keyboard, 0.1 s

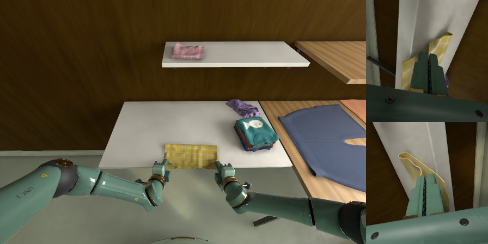R 171 667 323, -14 47 87, 1 88 -48, 2. L -88 667 334, 14 46 88, 1 -89 46, 2. Base. Head 0 48. Camera 1444, 0 74 67, 100 0 0

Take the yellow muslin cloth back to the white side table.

R> s2 x2 L> s2 x2
